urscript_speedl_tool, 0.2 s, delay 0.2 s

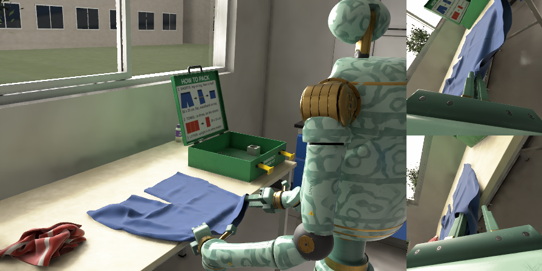R 200 661 1432, -78 32 55, 57 73 38, 35. L 4 658 1159, -24 22 94, 38 92 -12, 4. Base. Camera 684, 1 27 96, 100 -3 0

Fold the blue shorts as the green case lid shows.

speedl(in_tool([0.018, -0.031, -0.122, -0.15, -0.15, -0.15]), a=5) # right
rq_move(106) # right
speedl(in_tool([0.000, 0.000, 0.000, 0.00, 0.00, 0.00]), a=5) # left
rq_move(248) # left
set_base([0.000, 0.000, 0.00])
